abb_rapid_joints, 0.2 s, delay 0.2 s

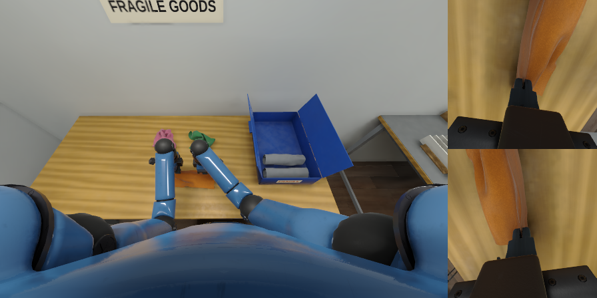R joints -42 21 83 2 -106 -48, 429 103 71, -5 0 -100, 100 0 -5, 2. L joints 6 3 107 0 -113 -96, 432 252 72, -6 0 -100, -100 0 6, 2. Torso joints 718. Base. Head 0 58. Camera 99 0 830, 53 0 -85, 0 -100 0
T_ROB_R: MoveAbsJ [-41.7,20.8,82.6,1.7,-105.6,-47.9], vmax, fine, tool0;
T_ROB_R: g_MoveTo 2.2;
T_ROB_L: MoveAbsJ [5.7,2.9,107.0,-0.4,-113.3,-95.6], vmax, fine, tool0;
T_ROB_L: g_MoveTo 2.2;
Set_torso [718.5];
Set_base [0.0,0.0,0.0];
Set_head [-0.1,57.9];

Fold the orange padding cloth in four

T_ROB_R: MoveAbsJ [-38.3,26.8,69.0,4.9,-102.3,-50.9], vmax, fine, tool0;
T_ROB_R: g_MoveTo 0.0;
T_ROB_L: MoveAbsJ [5.1,8.8,95.5,-0.8,-112.5,-95.2], vmax, fine, tool0;
T_ROB_L: g_MoveTo 0.0;
Set_base [0.0,-0.1,0.0];
